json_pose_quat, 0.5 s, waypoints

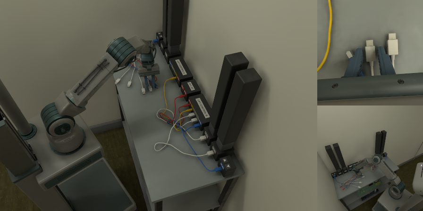R 581 85 26, -15 -34 -93, -91 41 0, 26. Base. Camera -1 -788 1168, 37 50 -78, 81 -59 0
{"arm": {"position": [0.581, 0.085, 0.026], "rotation": [0.160, 0.536, -0.823, 0.102], "gripper": 0.026}, "base": [0.000, 0.000, 0.000]}

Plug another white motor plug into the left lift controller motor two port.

{"arm": {"position": [0.582, 0.085, 0.018]}}
